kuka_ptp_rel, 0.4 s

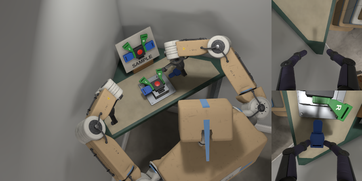R joints 114 9 -122 77 -76 23 155, 461 -221 81, 2 -17 -99, 100 -2 2, 34, tips 0 -24 146, 0 26 146. L joints 124 15 -121 89 -75 29 165, 430 215 134, 0 11 -99, -99 -12 -1, 56, tips 0 36 146, 0 -36 146. Torso joints 482. Base. Camera -290 369 1877, 39 -17 -90, -55 -83 -8

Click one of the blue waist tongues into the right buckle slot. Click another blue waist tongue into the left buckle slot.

R: PTP_REL {A1 0.00, A2 0.10, A3 0.00, A4 0.08, A5 0.03, A6 -0.03, A7 -0.01}
R: GRIP(18.3)
L: PTP_REL {A1 0.01, A2 -0.09, A3 0.02, A4 -0.03, A5 -0.02, A6 0.03, A7 0.04}
L: GRIP(55.7)
